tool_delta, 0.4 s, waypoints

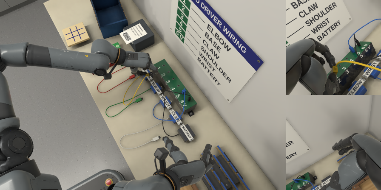R 83 623 110, 1 68 74, 95 23 -22, 96, tips 17 -13 122, 29 106 124, 6 107 125, -18 107 121. L -26 816 440, 36 93 -8, -93 36 -8, 1, tips 16 -34 107, 25 -59 109, 6 -45 63, -14 -43 56. Camera 949, -6 92 39, 100 6 0

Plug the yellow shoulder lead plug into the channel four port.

R500500500 L515444509493528454499t504481490i499517489m500500500r500500500
